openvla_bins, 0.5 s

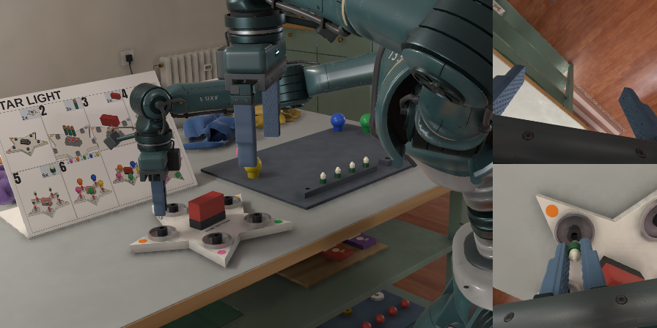R -165 83 1291, 5 95 32, 1 -32 95, 15. L 17 -28 811, 5 95 32, -26 32 -91, 110. Base. Camera 562, -5 -95 -32

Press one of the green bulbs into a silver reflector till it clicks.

128 134 130 128 128 128 1 128 128 128 128 128 128 255 128 128 128
